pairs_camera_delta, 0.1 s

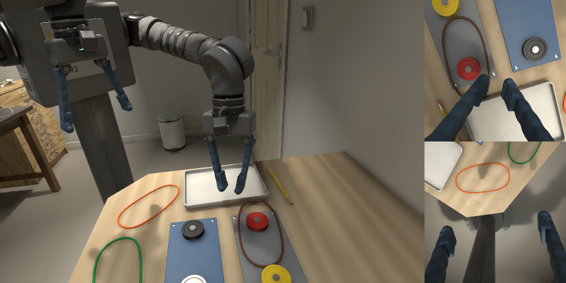R -252 -58 535, 9 89 45, -63 40 -66, 124. L 41 94 523, 5 95 31, -92 -7 37, 21. Camera 428, -9 -89 -46

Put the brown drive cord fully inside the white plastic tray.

R: position x=+0 y=+0 z=+0 rotation rx=+0.1 ry=+0.0 rz=-0.1 | L: position x=+8 y=+42 z=-32 rotation rx=-3.3 ry=-16.3 rz=-7.2
